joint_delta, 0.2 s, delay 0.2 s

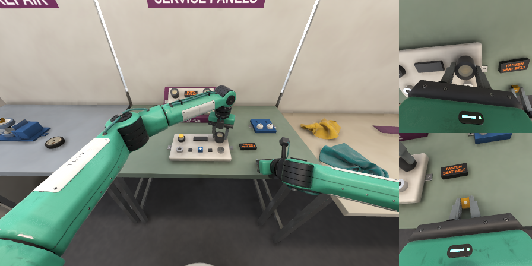R joints 66 68 -85 135 -155 66 76, 535 -271 17, 73 6 -68, 8 -100 0, 19. L joints 85 -2 -83 59 82 -94 -136, 667 -101 52, -1 0 -100, -29 -96 0, 47. Torso joints 574. Base. Head 0 40. Camera 140 -2 515, 76 0 -64, 0 -100 0

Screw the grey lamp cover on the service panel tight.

R500500500500500501500481 L499502502503501503485512 B500500500 E499500
